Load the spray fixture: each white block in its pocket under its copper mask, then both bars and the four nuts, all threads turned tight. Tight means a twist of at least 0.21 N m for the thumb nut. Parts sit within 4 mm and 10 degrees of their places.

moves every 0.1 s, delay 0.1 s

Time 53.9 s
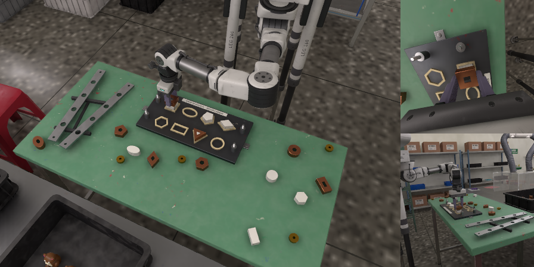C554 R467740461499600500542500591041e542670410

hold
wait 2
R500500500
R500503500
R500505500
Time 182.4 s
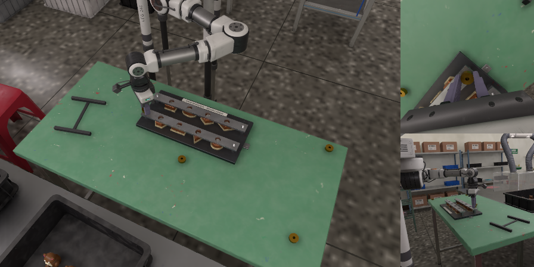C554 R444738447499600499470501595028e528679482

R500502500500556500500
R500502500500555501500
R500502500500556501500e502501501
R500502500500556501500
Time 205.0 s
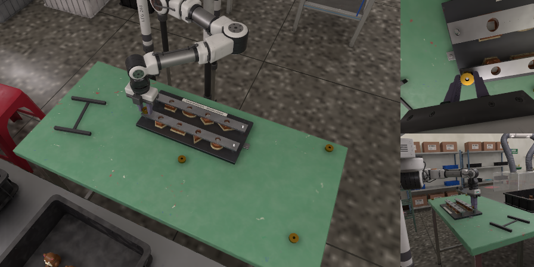C554 R444740447500600501582500443028e527680481

R500500501501536501508
R500500500501515501500
R500500500501503501500
R500500500500497501500
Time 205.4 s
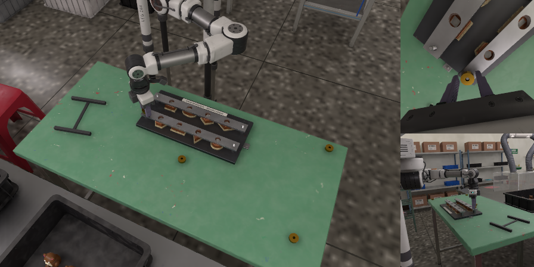C554 R444740447500600501551501414038e527680481

R500500500500478500500e501497500
R500500500500457500500
R500500500500444499500
R500500500500442500500e501499501
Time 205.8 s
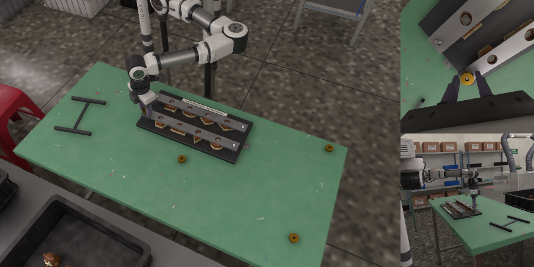C554 R444740447499600501580501439036e528680482

R500500500501442500500
R500500500501443500500
R499500500500443499500e501499500
R500500500500442499500
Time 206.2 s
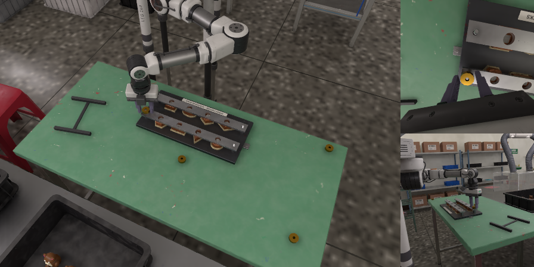C554 R443740447498600501599502516036e528680482

R500500500500442499500
R500500500500442500500e501501501
R500500500500443500500
R500500500501442500500e500498500
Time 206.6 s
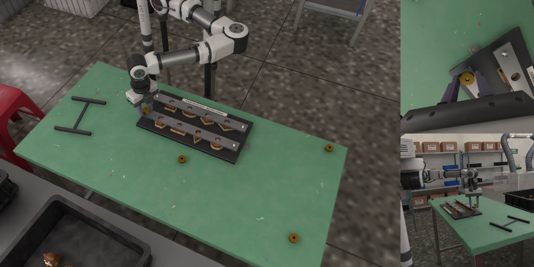C554 R443740447498600499557501582036e528680482

R500500500501442500500
R500500500501442499500
R500500500500443499500e500498499
R500500500500443499500
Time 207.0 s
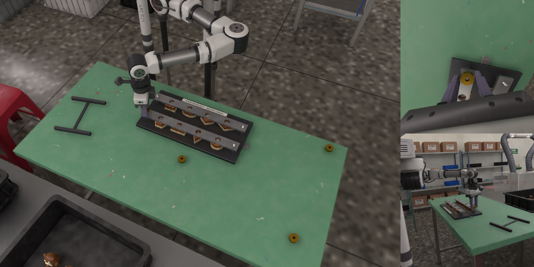C554 R443740447499600499480501598036e528680482

R500500500500442499500
R500500500500442500500e499500499
R500500500500442500500
R501500500501443500500
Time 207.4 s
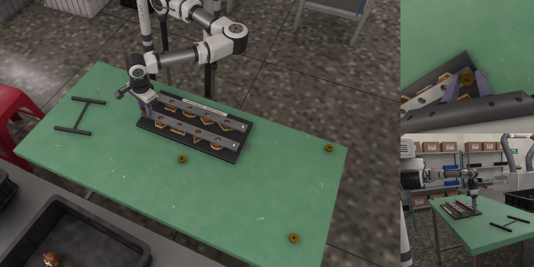C554 R443740447500600498421501562036e528680482

R500500500501443500500e499502499
R500501500500442500500
R500500500500442499500e498497498
R500500500501442499500
